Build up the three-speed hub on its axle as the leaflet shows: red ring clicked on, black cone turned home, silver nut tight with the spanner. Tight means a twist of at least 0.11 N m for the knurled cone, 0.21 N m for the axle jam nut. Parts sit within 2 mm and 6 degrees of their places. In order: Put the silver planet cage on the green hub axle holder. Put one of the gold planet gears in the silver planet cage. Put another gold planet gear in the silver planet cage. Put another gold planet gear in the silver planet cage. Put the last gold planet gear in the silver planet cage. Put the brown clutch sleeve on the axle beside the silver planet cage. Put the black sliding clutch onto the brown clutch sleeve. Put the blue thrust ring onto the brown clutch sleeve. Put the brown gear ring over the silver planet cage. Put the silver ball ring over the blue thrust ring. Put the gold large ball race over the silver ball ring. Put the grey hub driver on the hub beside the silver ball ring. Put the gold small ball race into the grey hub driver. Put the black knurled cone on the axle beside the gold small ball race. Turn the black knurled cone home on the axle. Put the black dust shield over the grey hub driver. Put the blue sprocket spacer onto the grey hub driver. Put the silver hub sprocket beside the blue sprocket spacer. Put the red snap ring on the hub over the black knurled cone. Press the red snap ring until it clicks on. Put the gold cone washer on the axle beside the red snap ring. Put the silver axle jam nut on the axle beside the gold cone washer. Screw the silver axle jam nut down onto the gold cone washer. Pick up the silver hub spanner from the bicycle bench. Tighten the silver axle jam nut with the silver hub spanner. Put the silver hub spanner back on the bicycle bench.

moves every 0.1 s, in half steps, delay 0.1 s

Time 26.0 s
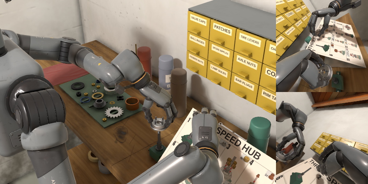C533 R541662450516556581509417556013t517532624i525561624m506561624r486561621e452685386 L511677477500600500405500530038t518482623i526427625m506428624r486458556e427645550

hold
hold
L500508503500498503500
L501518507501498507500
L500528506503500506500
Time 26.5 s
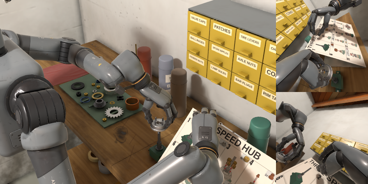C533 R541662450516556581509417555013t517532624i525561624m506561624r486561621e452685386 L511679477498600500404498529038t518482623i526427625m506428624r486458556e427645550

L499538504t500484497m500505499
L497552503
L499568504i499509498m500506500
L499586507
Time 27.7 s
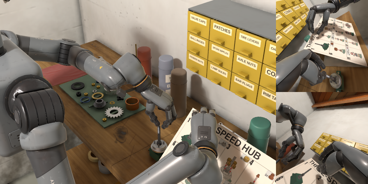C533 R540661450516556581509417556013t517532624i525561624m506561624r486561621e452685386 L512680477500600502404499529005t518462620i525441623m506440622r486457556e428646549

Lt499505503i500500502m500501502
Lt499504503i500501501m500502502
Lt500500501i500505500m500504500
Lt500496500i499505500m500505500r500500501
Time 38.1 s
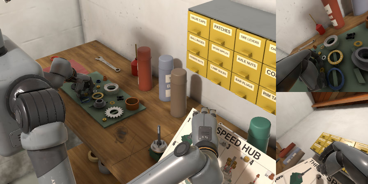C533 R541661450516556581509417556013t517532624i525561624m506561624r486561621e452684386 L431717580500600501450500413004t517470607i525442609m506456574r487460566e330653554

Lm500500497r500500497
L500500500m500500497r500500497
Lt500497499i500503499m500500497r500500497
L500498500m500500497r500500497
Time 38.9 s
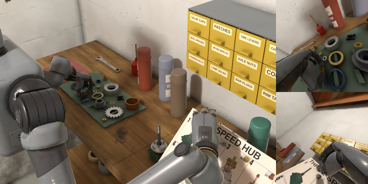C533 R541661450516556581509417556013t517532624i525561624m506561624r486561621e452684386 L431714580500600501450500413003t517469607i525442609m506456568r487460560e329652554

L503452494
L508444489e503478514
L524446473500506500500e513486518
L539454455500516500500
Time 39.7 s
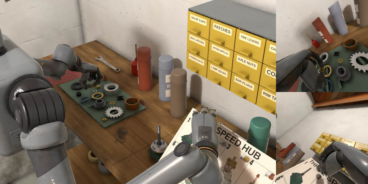C533 R541661450516556581509417556013t517532624i525561624m506561624r486561621e452684386 L445696564500600501437501422003t517469607i525442609m506455567r487459559e338652560

L569476419499524501500e582534520
L569476419499526499500
L569476419499526499500
L569476419500524500500
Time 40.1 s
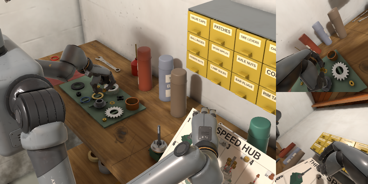C533 R541662450516556581509417556013t517532624i525561624m506561624r486561621e452684386 L460691546500600501423501436003t517469607i525442609m506455567r487459559e355660563

L569476419500524500500
L568476421499524499500
L568476421499524499500e596504491
L568476421500526500500e598498490
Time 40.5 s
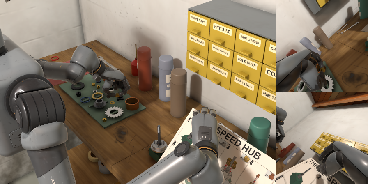C533 R541662450516556581509417556013t517532624i525561624m506561624r486561621e452684386 L475686528500600501413501451003t517469607i525442609m506455567r487459559e377666562

L568476421499526501500e595496481
L569476419497524500500e592492476
L569476419499524499500
L568478421499524499500
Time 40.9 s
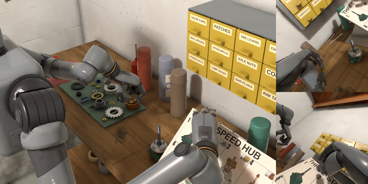C533 R541662450516556581509417556013t517532624i525561624m506561624r486561621e452684386 L489680510500600501405500468003t517469607i525442609m506455567r487459559e398664558

L566482425499524499500
L563488428499522499500
L559494432499520499500
L552500439499518499500
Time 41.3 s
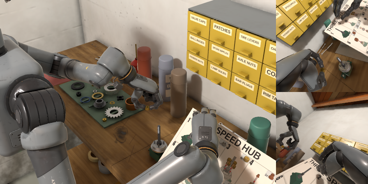C533 R541662450516556581509417556013t517532624i525561624m506561624r486561621e452684386 L503677493499600501401499486003t517469607i525442609m506455567r487459559e416661549

L538510456500514497500
L524524473499508499500e513496487
L511538491499504499500e497506497
L503548500e486516500
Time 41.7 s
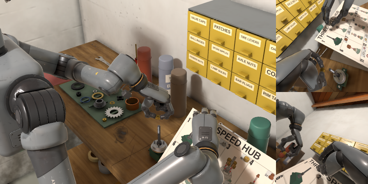C533 R541661450516556581509417555013t517532624i525561624m506561624r486561621e452684386 L511680483500600501400500495003t517469607i525442609m506455567r487459559e424658543

L499552501e483518500
L499550501
L500552500
L500548500
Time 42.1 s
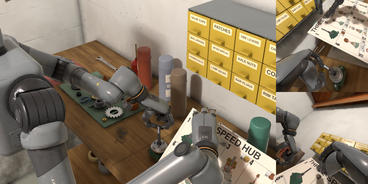C533 R541661450516556581509417556013t517532624i525561624m506561624r486561621e452684386 L511692484500600501400500495003t517469607i525442609m506455567r487459559e421661543

L499540501
L499530501
L500514500
L500504500
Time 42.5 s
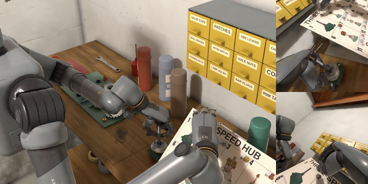C533 R541661450516556581509417556013t517532624i525561624m506561624r486561621e452684386 L511700484500600501400500495003t517469607i525442609m506455567r487459559e418664542

hold
hold
hold
L501502499t501498500i500504498
L501506499
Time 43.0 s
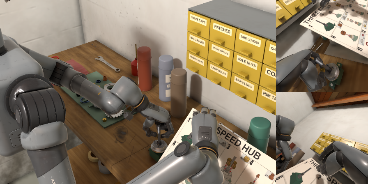C533 R541661450516556581509417556013t517532624i525561624m506561624r486561621e452684386 L511700484500600500400500495003t517469607i525442609m506455567r487459559e418665542

hold
L500502500
hold
L497500500
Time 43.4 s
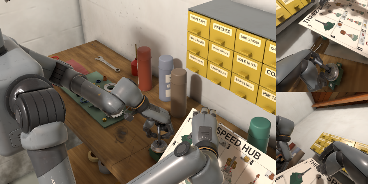C533 R541662450516556581509417555013t517532624i525561624m506561624r486561621e452684386 L511701484500600500400500495004t517469608i525443609m506455567r487459559e418665542

hold
L499502499
L500502497
hold
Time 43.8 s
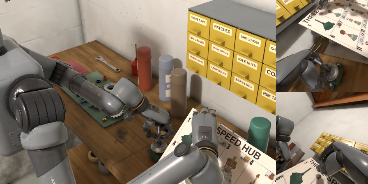C533 R541661450516556581509417556013t517532624i525561624m506561624r486561621e452684386 L511701483500600500400500495004t517469608i525443609m506455567r487459559e418665542

L503500500
hold
L501502501
hold
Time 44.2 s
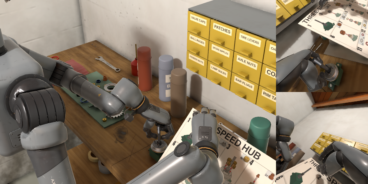C533 R541662450516556581509417556013t517532624i525561624m506561624r486561621e452684386 L511701483500600500400500495004t517469608i525443609m506455567r487459559e418665541

L499504501
hold
L499504501
Li500502499
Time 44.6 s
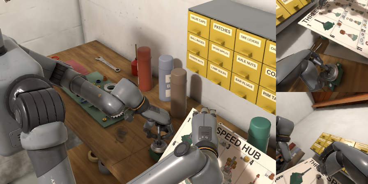C533 R541661450516556581509417555013t517532624i525561624m506561624r486561621e452684386 L511701483500600500400500495004t517469608i525443609m506455567r487459559e418665541

Lt500497499
hold
hold
L500502500
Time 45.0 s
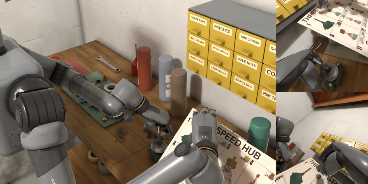C533 R541661450516556581509417556013t517532624i525561624m506561624r486561621e452684386 L511702483500600500400500495004t517469608i525443609m506455567r487459559e418665541

L500506500
L499508499
L499506499
L500504500
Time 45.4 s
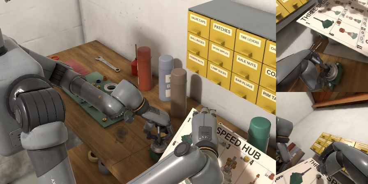C533 R541662450516556581509417556013t517532624i525561624m506561624r486561621e452684386 L511703483500600500400500495004t517469608i525443609m506455567r487459559e418665541

hold
Lt501496499i500504499
hold
L499498499500498500500
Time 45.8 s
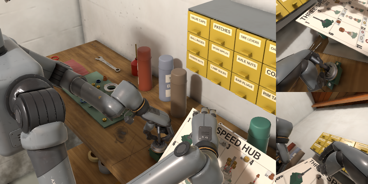C533 R541661450516556581509417556013t517532624i525561624m506561624r486561621e452684386 L511704483500600500400500495003t517469608i525443609m506455567r487459559e418666541

L497498500499486499500
L493500501499474499500
L490500501500468500500e504510482
L490500499501466501500e508508480
